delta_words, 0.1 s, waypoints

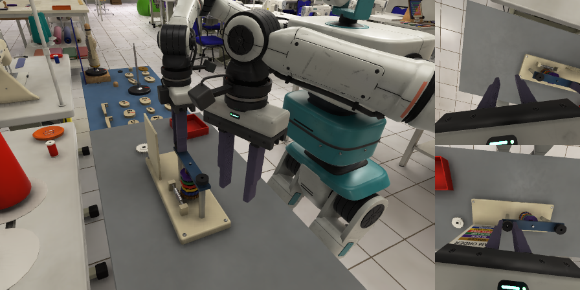R -84 384 604, 0 100 0, 37 0 -93, 27. L 48 327 375, 0 100 0, -76 0 66, 44. Base. Camera 532, 2 54 84, 100 -4 0

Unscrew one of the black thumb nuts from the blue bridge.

R left 1 near 1 ccw 16 close 26 L right 0 B500500500
